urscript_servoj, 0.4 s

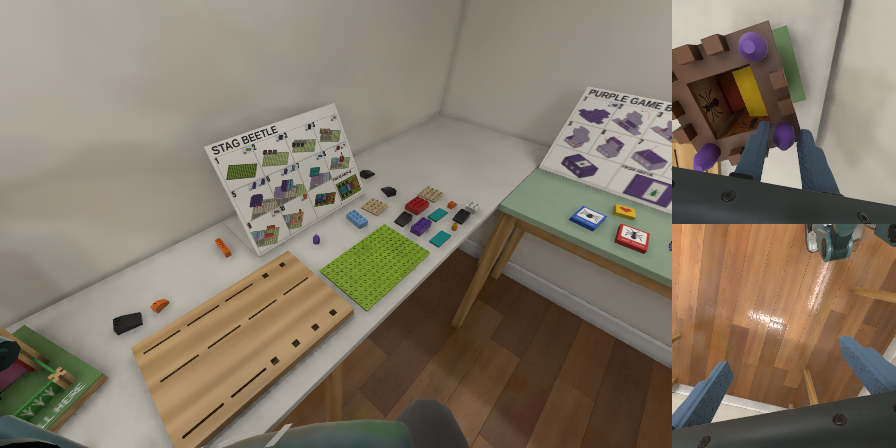R joints 38 111 -32 133 -73 84 -150, 271 -388 281, 1 1 -100, 0 100 1, 110. L joints 78 111 -82 81 95 -87 -69, 206 694 224, 0 0 -100, 62 79 0, 29. Torso joints 407. Base. Camera 110 22 582, 72 20 -66, 27 -96 0
servoj([0.6717, 1.9405, -0.5654, 2.3243, -1.2669, 1.4631, -2.6207]) # right
rq_move(0) # right
servoj([1.3529, 1.9455, -1.4324, 1.4061, 1.6616, -1.5197, -1.2004]) # left
rq_move(188) # left
set_torso([0.407])
set_base([0.000, 0.000, 0.0000])

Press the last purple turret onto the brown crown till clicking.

servoj([0.6718, 1.9410, -0.5674, 2.3245, -1.2677, 1.4615, -2.6212]) # right
servoj([1.3491, 1.9487, -1.3677, 1.4065, 1.6536, -1.5800, -1.1972]) # left
set_base([0.000, 0.000, 0.0001])
